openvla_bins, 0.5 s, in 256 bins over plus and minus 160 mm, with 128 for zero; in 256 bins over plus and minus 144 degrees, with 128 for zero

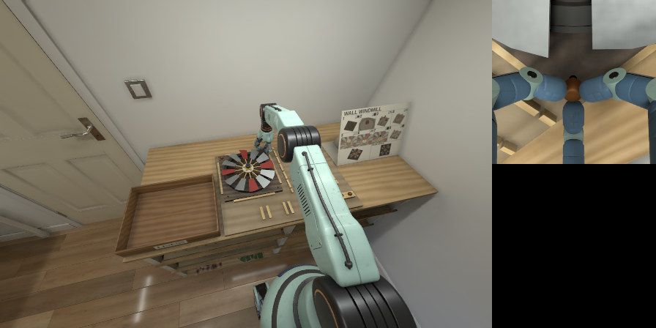R 107 -84 961, 0 64 77, -46 -68 57, 12, tips 0 -15 133, 12 7 132, -12 6 132. Base. Head -12 50. Camera 1561, 0 -64 -77

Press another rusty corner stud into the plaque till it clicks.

128 140 142 128 128 128 0 128 128 128 128 128 128 128 128 128 128 128 128 128 128
